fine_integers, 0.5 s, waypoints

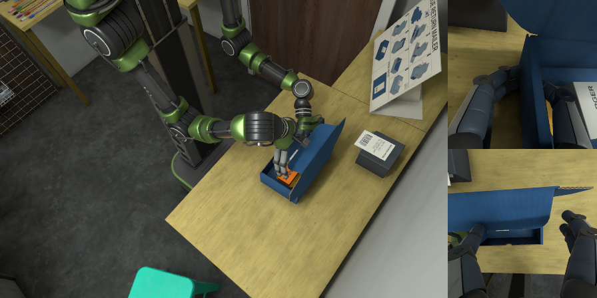R 567 -83 1028, 30 4 -95, 6 -100 -2, 124, tips 0 -72 145, 12 69 146, -12 69 147. L 588 96 841, 77 -13 -62, -9 -99 10, 3, tips 0 12 144, 12 -8 146, -12 -8 144. Base. Camera 798 -504 1913, -42 30 -86, 75 64 -14
56710,-8258,102829,-30689,-910,-4810,12410,0,-7241,14492,1152,6877,14647,-1152,6881,14701,58813,9609,84143,27155,-635,13027,300,0,1206,14436,1151,-825,14593,-1151,-783,14371,0,0,0

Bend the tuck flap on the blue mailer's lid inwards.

56001,-8013,102767,-30821,-460,-4821,11891,0,-6741,14592,1152,6914,14646,-1151,6920,14689,58079,9931,83285,26883,-1278,12846,0,0,-1790,12633,1151,1631,13256,-1152,1185,13412,-12,14,7
